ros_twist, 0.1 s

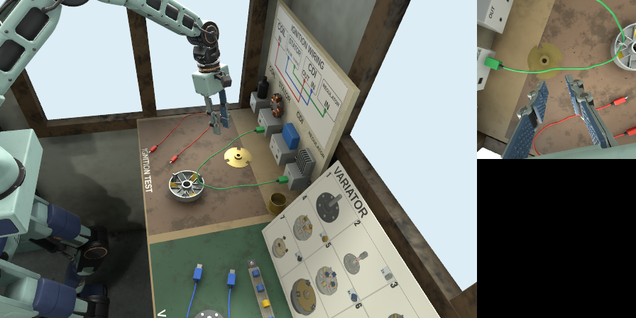R 606 182 122, 17 -24 -96, -81 -59 0, 34. Base. Camera 399 -579 796, 24 65 -72, 96 -26 9

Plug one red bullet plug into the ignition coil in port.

twist: {linear: {x: -0.083, y: -0.013, z: 0.001}, angular: {x: -0.04, y: -0.03, z: -0.71}}
gripper: {position: 0.034}
cmd_vel: {linear: {x: 0.000, y: 0.000}, angular: {z: 0.00}}
